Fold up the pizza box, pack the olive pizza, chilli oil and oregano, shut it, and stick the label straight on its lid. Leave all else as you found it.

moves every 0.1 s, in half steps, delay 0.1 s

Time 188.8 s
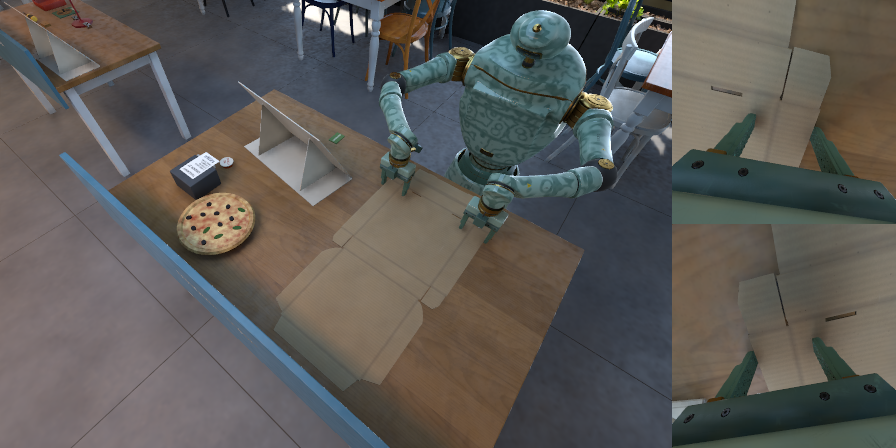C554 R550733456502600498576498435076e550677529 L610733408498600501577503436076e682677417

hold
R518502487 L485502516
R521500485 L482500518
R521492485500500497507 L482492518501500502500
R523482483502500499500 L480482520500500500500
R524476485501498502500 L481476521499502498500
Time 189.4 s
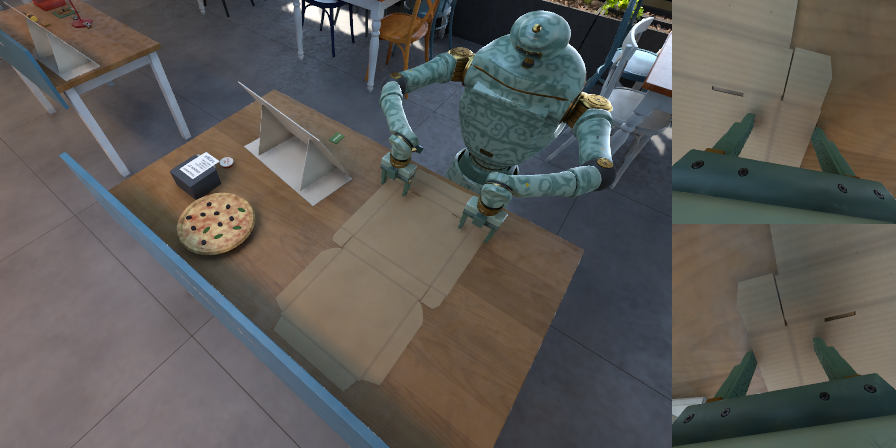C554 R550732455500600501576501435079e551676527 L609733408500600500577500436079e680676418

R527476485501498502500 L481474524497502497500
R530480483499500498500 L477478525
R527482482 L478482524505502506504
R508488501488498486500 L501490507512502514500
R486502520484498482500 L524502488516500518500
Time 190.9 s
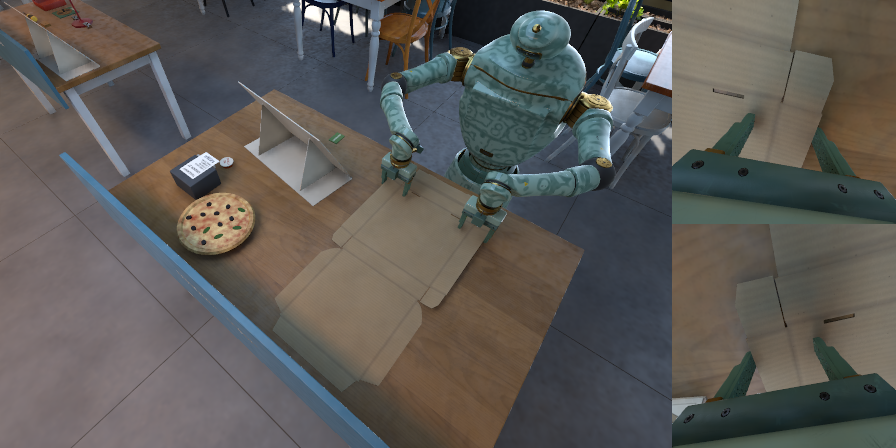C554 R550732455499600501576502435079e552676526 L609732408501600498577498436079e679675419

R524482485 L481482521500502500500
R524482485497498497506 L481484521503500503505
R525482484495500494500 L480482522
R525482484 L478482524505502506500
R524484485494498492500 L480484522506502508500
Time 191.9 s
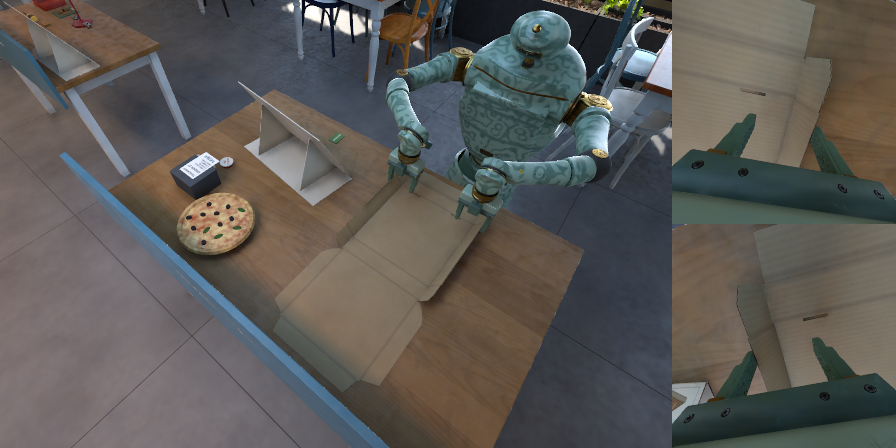C554 R555724452499600501576501435076e554672523 L605725411501600498576498436076e676671421

R527494501497500497490 L498496525503500503490
R544490505 L498492544
R552494508497500497478 L499496554505500503486
R549504508500500497482 L499504551504500502483
R547512509500500497500 L501512547
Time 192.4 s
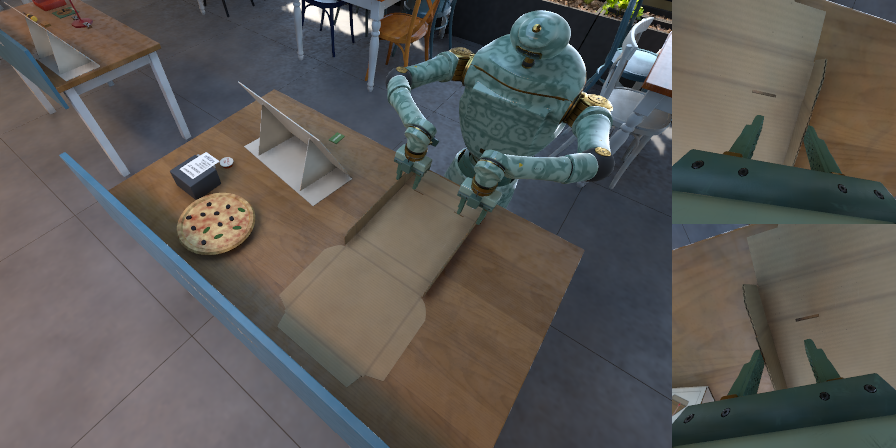C554 R561722453499600500576501435055e553670525 L605723418500600499577499436055e677670420

R546518508 L500518547
R541526505 L497526542
R534530500 L493530532
R521524497 L494522521
R512516498 L496520514504500502500
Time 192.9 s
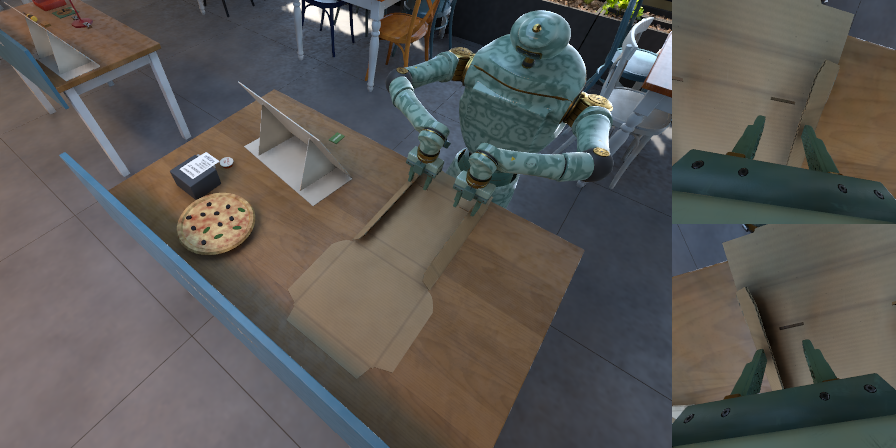C554 R571727454498600501576502435052e554671524 L605727428501600498576498436052e676670421

L498520513
L498520513
R507514499
L498520513
R507514499
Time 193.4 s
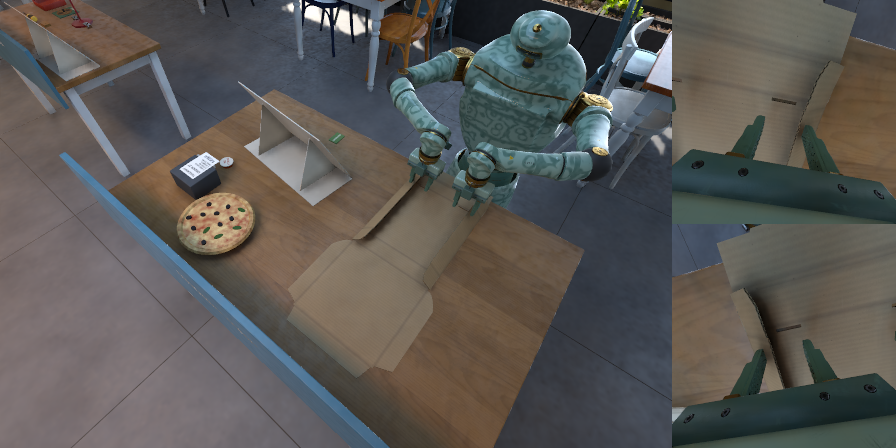C554 R572727454498600501576502435051e554671523 L605727428501600497576497435053e675670421

R509516498 L498522513
hold
L498522513
R507516499
R505512503 L501518510
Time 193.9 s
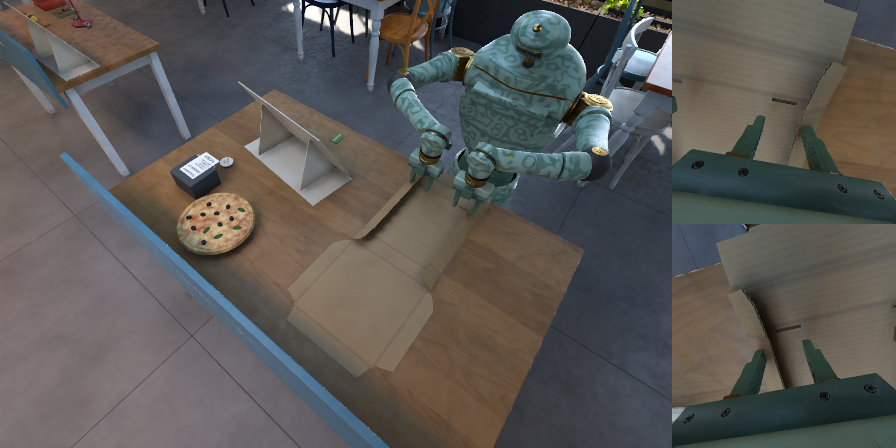C554 R572727454498600501576502435052e554671523 L604727428501600497576497435053e675670421

R490494516 L517500499
R472476535 L540480482
R456478553 L559480468
R457488560 L566492467
R474498540 L543500479
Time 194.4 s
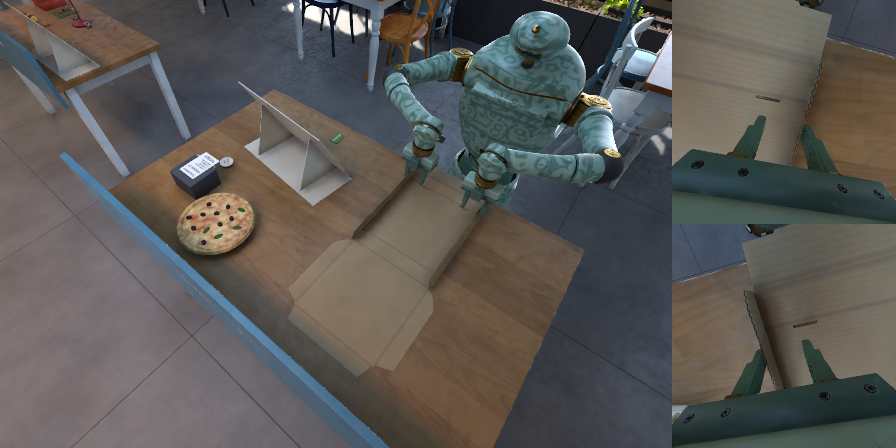C554 R565724463500600500576500435050e547669535 L614724423500600499576500435050e688669416

R490500513 L515500493
hold
hold
hold
R521510522490500488500 L499512496499500498500
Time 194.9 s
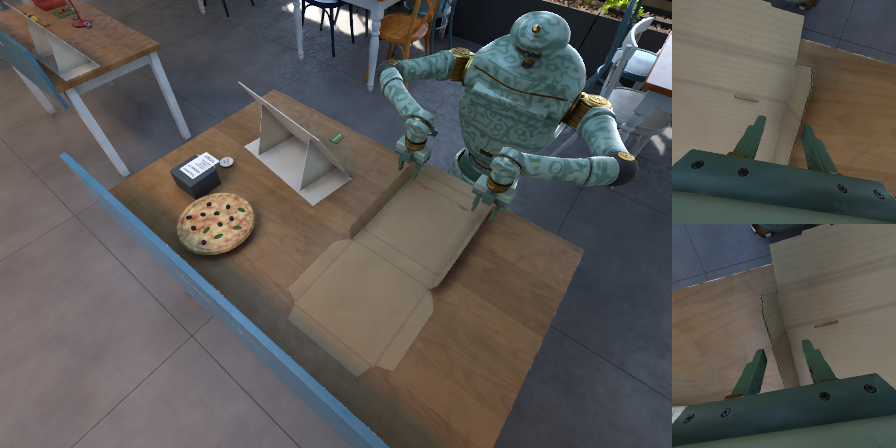C554 R562724466500600500576500435050e547669537 L618724422499600500576500436050e690669416

R542518540479500476500 L498524491497500497500
R546520545478500471500 L495528494497500497500
R547518536481498474500 L496528493497498497500
R550512515487498485500 L500532494
R549506495494500492500 L502530499
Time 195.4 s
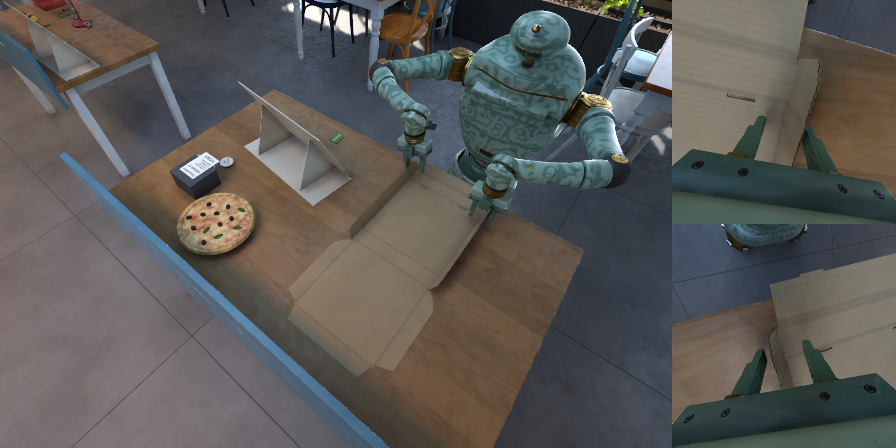C554 R573728475519597484574475438050e541678552 L617731420502600498577497436050e688673416

R543502477 L502518499
R531502463 L502512499
R517498452
R504494449
R497494447
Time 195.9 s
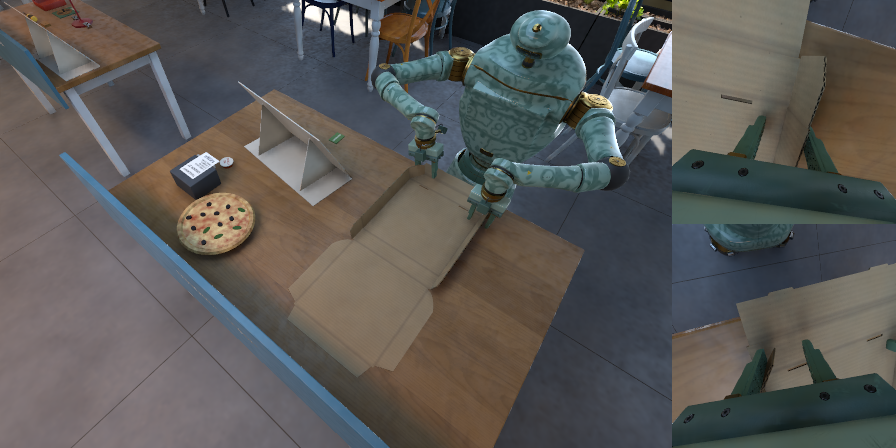C554 R581728466521596482574472438050e544678541 L617733420501600498577498436050e688674416

R493494448
R483496462
R472498476
R466500487 L500510500497500497500
R468500493
